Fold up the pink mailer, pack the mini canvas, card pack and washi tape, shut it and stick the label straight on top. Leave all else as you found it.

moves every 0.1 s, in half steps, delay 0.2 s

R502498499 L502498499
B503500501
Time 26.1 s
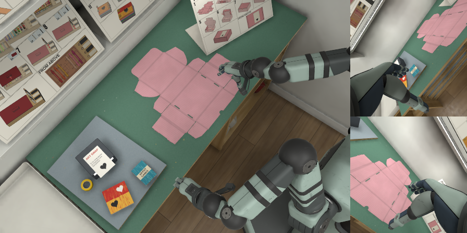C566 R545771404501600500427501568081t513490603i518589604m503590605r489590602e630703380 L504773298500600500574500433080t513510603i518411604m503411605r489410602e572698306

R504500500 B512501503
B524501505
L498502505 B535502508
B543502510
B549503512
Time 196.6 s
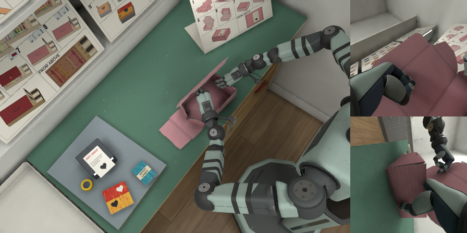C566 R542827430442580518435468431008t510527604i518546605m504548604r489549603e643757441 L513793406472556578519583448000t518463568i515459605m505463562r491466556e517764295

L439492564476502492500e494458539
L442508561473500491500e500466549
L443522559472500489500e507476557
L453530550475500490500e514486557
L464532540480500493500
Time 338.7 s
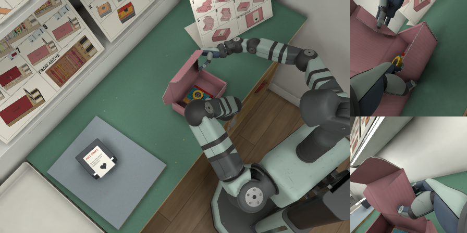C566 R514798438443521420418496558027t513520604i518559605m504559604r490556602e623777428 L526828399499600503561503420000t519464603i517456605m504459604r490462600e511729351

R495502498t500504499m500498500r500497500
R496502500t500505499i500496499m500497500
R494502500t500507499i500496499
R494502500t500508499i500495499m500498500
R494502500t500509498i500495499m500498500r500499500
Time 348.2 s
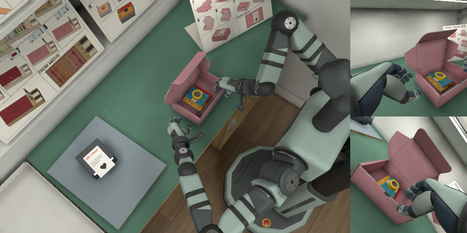C566 R538808408486598510421483558025t513521605i518559605m503558605r490559602e585721427 L496795369541568561578508438035t513485604i518437605m503437605r490436602e519749260

R495554504488498485500t500502500i500496500m500496500r500496500 L466502513515504479500
R502528499495498493500t500504500i500496500m500495500 L466500513515502479500
R504512499t500504500i500495500m500495500r500495500 L466500518516500481500
R504510499t500503500i500496500m500496500r500496500 L466500522517498483500
R503512501t500503500i500495500m500495500r500495500 L469502529519494484500
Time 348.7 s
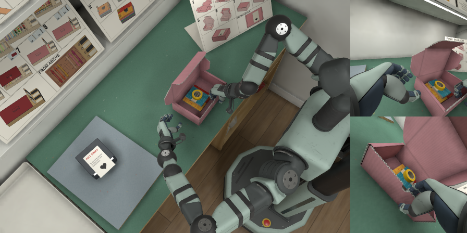C566 R536822408500600501419500559016t513526604i518555605m503553605r490554602e583726428 L487795373555550567577502436035t513485604i518437605m503437605r490436602e514749267

R503514501t500504500i500495500m500496500r500496500 L468502534519492484500
R503518501i500496500r500497500 L470502538520492486500
R502520499t500509497i500495498m500498499r500495500 L471500537520492486500
R504522499t502519491i499490495m500495497 L476500533516490487500
R504520499t504530482i499483491m501491495 L482500526513492490500
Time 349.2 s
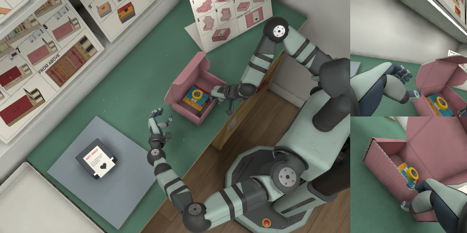C566 R536826408500600501419500559005t513531604i518548605m503548605r490548602e582729428 L478796381557530576580502440035t513485604i518437605m503437605r490436602e508754278

R504522500t506533477i499480489m501489494r501493497 L491500516
R503528501t506532479m501490495r501492496 L498500507504498499500
R503528501t506532478r501493497
L499502503
hold
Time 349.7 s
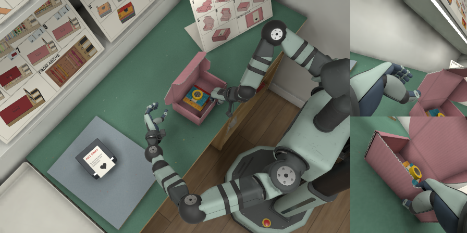C566 R536829408499600501419498559000t513536602i517545603m505545603r489545602e580731428 L475795385555520581582502443035t513485604i518437605m503437605r490436602e506758282

hold
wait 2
L500500504
L498500505
hold
hold
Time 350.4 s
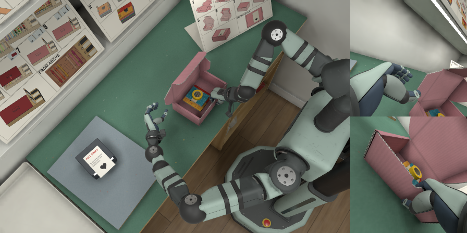C566 R536829408499600501419498559000t513535602i517544603m505545603r489545602e580731428 L474795386555521581583502444035t513485604i518437605m503437605r490436602e506758283

hold
R504528500 L508500516t500497500i500502500m500502500r500502500
R504532500 L519500531t500495500i500504500m500504500r500504500
L526500539r500504500
L526500539501500502500t500496500i500504500m500504500r500504500
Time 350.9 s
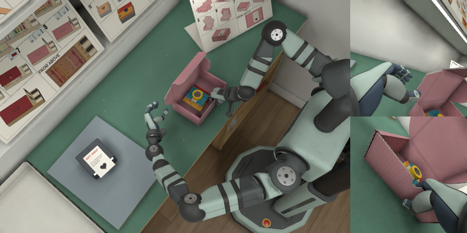C566 R536829408498600501419498559000t513535602i517544602m505544603r489544602e580732428 L476795388555520581583502444031t513482604i518439605m503439605r490438602e505758284

L519500533t500497500i500504500m500504500r500504500
L516502526t500497500i500504500m500504500r500504500
L508500516t500497500i500504500m500504500r500504500
L503500507t500497500i500504500m500504500r500504500
Lt500497500i500504500m500504500r500504500
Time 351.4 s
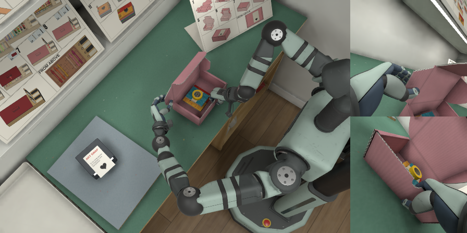C566 R536829408498600501419498559000t513534602i517543602m505544602r489544602e580732428 L481795396555521581582503444020t513477604i518445605m503445605r490444602e504757288

Lt500497500i500504500m500504500r500504500
Lt500497500i500504500m500504500r500504500
Lt500496500i500504500m500504500r500504500
Li500504500m500504500r500504500
Lt499496500i500505500m500504500r500504500
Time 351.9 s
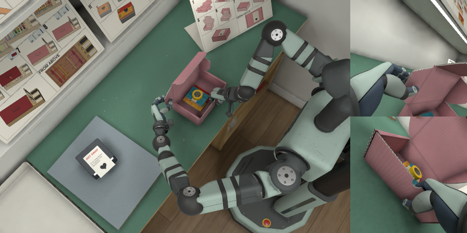C566 R536829408498600501419498559000t513534602i517543602m505544602r489544602e580732428 L481795396555521581583503444009t513473604i518451605m503451605r490450602e504757288

Lt499496500i500505500m500504500r500504500
Lt500496500i500505500m500504500r500504500
Lt500496500m500504500r500504500
Lt501492497i499505498m500501499r500505500
Lt503476488i498514492m500505496r500504500
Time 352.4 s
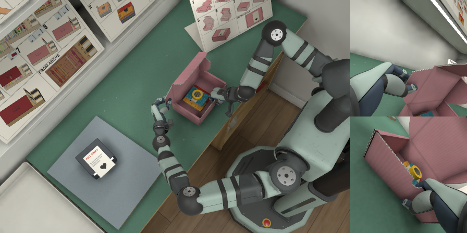C566 R536829408498600501419498559000t513534602i517543602m505544602r489544602e580732428 L481795396555521581583503444001t512469605i518456606m503456605r490456602e504757288

Lt506463476i498522487m501509494r501507497
L500502504t507462474i497523486m501510494
Lt506462474i497524486m501511494r502507496
hold
hold
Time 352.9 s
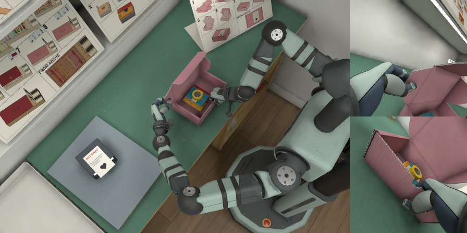C566 R536829408498600501419498559000t513534602i517543602m505544602r490544602e580732428 L481795396555521581583503444000t513466603i518457605m504457604r490458602e504757289

Lt506463474r500506497
hold
Lt504468481i498520489m501508496r500505497
Lt503474487i498516492m501506498r501504498
L504502500499494498500t502478490i499514493m501504498
L514502497499478498500t501481492i499512495r501503499
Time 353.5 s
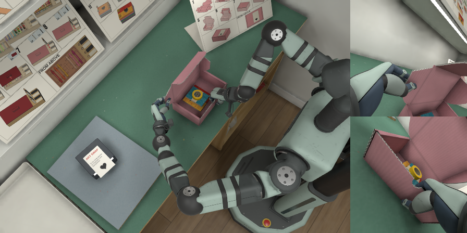C566 R536829408498600501419498559000t513534602i517543602m505544602r489544602e580732428 L481795396555521581583503444000t513467604i518457605m503457604r489458602e504757289

L521502494497466499500t501483493i500511495m501503498
L525502492497462499500t501485494i500510496m500502499
L526500496499460498500t501486494i498508496
L526500501500460500500t501486495i498507497
L526500505501462502500t501487495
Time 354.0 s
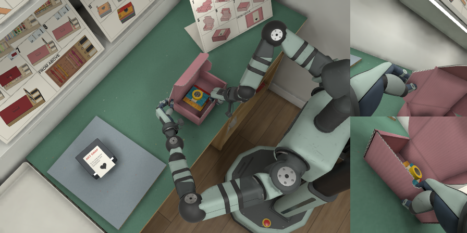C566 R536829408498600501419498559000t513534602i517543602m505544602r490544602e580732428 L484795394530521593595502469000t512467604i518457605m503456605r489457603e506757283

L527500509501462502500t501488495
L526498511501462502500t501488496i499507497
L527496513501462502500t501489496m501502499r501505497e488534552
L523496515501464502500
L519498516499468503500r501504498e490550579
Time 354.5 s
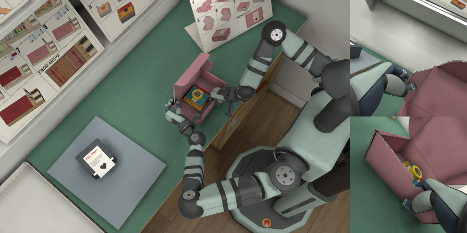C566 R536829409498600501419498559000t513534602i517543602m505544602r490544601e580732428 L489795394496520598600505503000t512467604i518456605m503456605r489458602e504762289

L518498519500472504500r500502499e499562591
L522500524501480502500e515598576
L515502518500484500500e537634539
L510500515501488502500e560652515
L505498509501488504500e580654512
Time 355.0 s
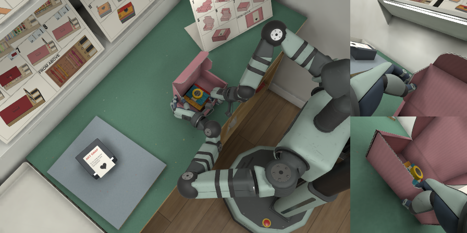C566 R535829409498600501419498559000t513534602i517543602m505544602r490543601e580732428 L492794398474521594597507525000t513467604i518455606m504456605r489459602e506782305

L501498504500486504500e590634521
L501500502499484503500e587606531
L500502500499486503500e567568530
hold
L498502501
